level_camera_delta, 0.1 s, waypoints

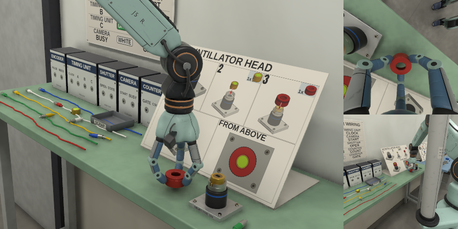R 25 426 833, 0 100 0, -75 0 66, 40, tips 0 -28 146, 25 14 147, -24 14 146. Base. Camera 460, 1 33 95, 100 -4 0

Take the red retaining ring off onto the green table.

R499503501500502500486t500516493i478487489m519489491 B501500500
